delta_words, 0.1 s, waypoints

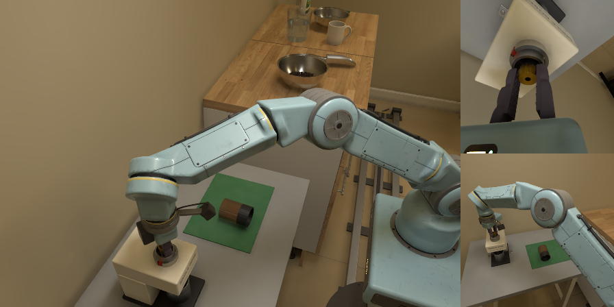R -130 610 415, -1 100 -1, 51 0 -86, 22. Base. Camera 813, 0 65 76, 100 0 0

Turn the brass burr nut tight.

R left 7 near 1 cw 39 tipright 1 close 22 B500500500
